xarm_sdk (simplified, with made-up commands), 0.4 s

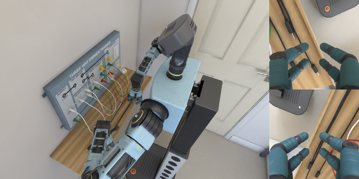R 286 -142 84, 4 2 -100, 92 39 4, 20, tips 19 -18 131, 19 18 131, -19 18 131, -19 -18 131. L 296 225 69, 4 -2 -100, -91 41 -5, 20, tips 18 19 131, 19 -18 131, -19 -18 131, -19 19 131. Base. Camera 2 545 1016, 26 -62 -74, -90 -43 5
right.set_servo_cartesian([286.1, -141.7, 83.8, 177.5, -0.4, 113.1])
right.set_gripper_position(151)
right.move_thumb(18.9, -18.2, 130.7)
right.move_index(18.6, 17.8, 130.8)
right.move_middle(-18.6, 18.1, 131.0)
right.move_ring(-18.6, -18.1, 131.1)
left.set_servo_cartesian([296.4, 225.0, 68.7, -177.4, -0.4, -114.0])
left.set_gripper_position(155)
left.move_thumb(18.4, 18.5, 131.2)
left.move_index(18.6, -18.0, 131.0)
left.move_middle(-18.6, -18.4, 130.9)
left.move_ring(-18.6, 18.5, 130.9)
base.move(0.0, 0.0, 0.0)

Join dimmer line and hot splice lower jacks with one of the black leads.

right.set_servo_cartesian([309.6, -240.4, 51.6, 179.5, -0.2, 96.8])
right.set_gripper_position(152)
right.move_thumb(18.9, -18.1, 130.5)
right.move_index(18.6, 17.9, 130.7)
right.move_middle(-18.6, 18.7, 131.5)
right.move_ring(-18.6, -17.9, 130.9)
left.set_servo_cartesian([314.9, 271.4, 52.6, -179.6, -0.2, -96.1])
left.set_gripper_position(154)
left.move_thumb(18.4, 19.2, 131.3)
left.move_index(18.6, -18.4, 130.8)
left.move_middle(-18.6, -18.7, 131.2)
left.move_ring(-18.6, 18.3, 130.8)
base.move(0.1, 0.0, 0.0)
